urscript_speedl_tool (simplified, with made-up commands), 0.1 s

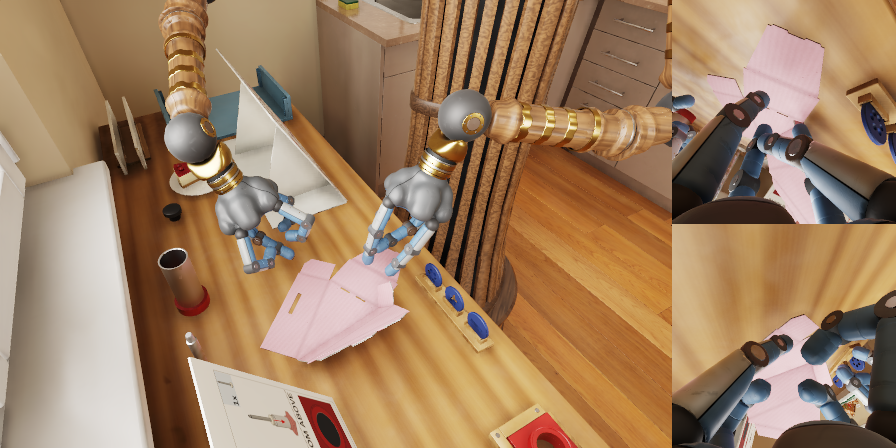R -119 599 550, 48 87 -13, 84 -49 -24, 14, tips 0 1 178, 34 0 132, 0 35 133, -34 0 133. L 75 581 527, -42 88 -22, 80 47 37, 0, tips 0 -28 160, 32 -5 189, -1 -36 190, -32 -3 190. Base. Camera 646, -3 69 72, 100 4 0

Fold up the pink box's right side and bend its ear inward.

right: speedl(in_tool([-0.012, -0.008, 0.030, 0.00, 0.00, 0.00]), a=5)
right: rq_move(235)
right: set_thumb([0.000, 0.000, 0.000])
right: set_index([0.000, 0.000, 0.000])
right: set_middle([0.000, 0.000, 0.000])
right: set_ring([0.000, 0.000, 0.000])
left: speedl(in_tool([-0.011, 0.015, 0.060, 0.00, 0.00, 0.00]), a=5)
left: rq_move(255)
left: set_thumb([0.000, -0.035, -0.021])
left: set_index([0.000, 0.000, 0.000])
left: set_middle([0.000, -0.012, 0.000])
left: set_ring([0.000, 0.000, 0.000])
set_base([0.000, 0.000, 0.00])
